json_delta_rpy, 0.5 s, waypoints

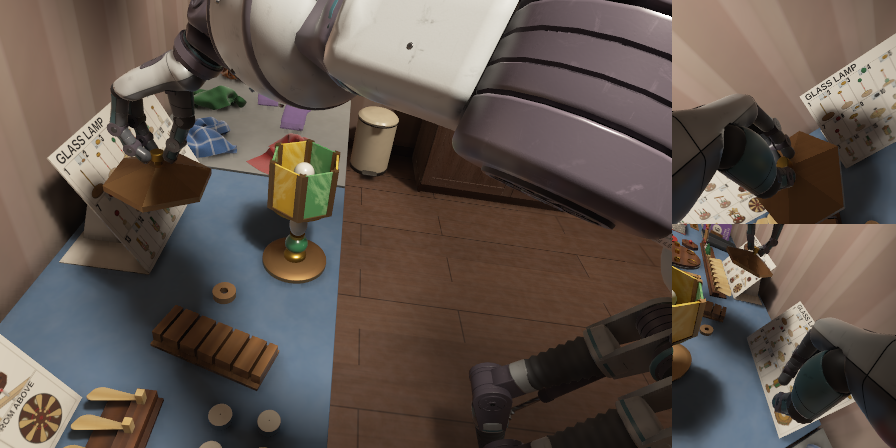R 801 -438 1070, 7 7 -100, 66 75 10, 3, tips 21 41 153, 24 75 155, 9 54 93. L 873 -7 1114, 2 -1 -100, -100 1 -2, 12, tips 22 -43 153, 33 -75 155, 9 -76 154. Base. Camera 618 588 1481, -4 -79 -61, -99 -6 14

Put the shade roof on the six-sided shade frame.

{"right": {"position": {"x": -0.3, "y": -0.1, "z": -0.1}, "thumb": {"thumb_x": 0.0, "thumb_y": -0.2, "thumb_z": 0.0}, "index": {"index_x": -0.3, "index_y": 0.3, "index_z": 0.1}, "middle": {"middle_x": 0.0, "middle_y": 0.0, "middle_z": 0.1}}, "left": {"position": {"x": -153.9, "y": -81.0, "z": 16.9}, "rotation": {"roll": 0.1, "pitch": 0.4, "yaw": -0.5}, "grip": 0.00, "thumb": {"thumb_x": 0.9, "thumb_y": -7.8, "thumb_z": -2.0}, "index": {"index_x": -0.7, "index_y": 3.9, "index_z": -1.1}, "middle": {"middle_x": -0.2, "middle_y": 3.8, "middle_z": -1.6}}, "base": {"forward": -0.2, "left": 0.1, "turn_left": 0.0}}
